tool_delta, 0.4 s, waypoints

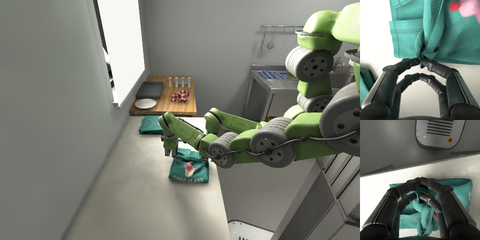R 161 667 683, 0 100 0, -19 0 -98, 0, tips 18 -3 146, 18 6 147, -18 4 145, -18 -13 146. L -37 667 723, 5 97 25, -19 25 -95, 0, tips 18 9 144, 18 -7 143, -18 -5 142, -18 5 142. Base. Camera 711, 0 53 85, 100 -1 0

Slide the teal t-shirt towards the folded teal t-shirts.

R501494506500500500500t500507495i500486492m500489494r500518494 L500496507499500499500t500480489i500525485m500524486r500477486 B500500500
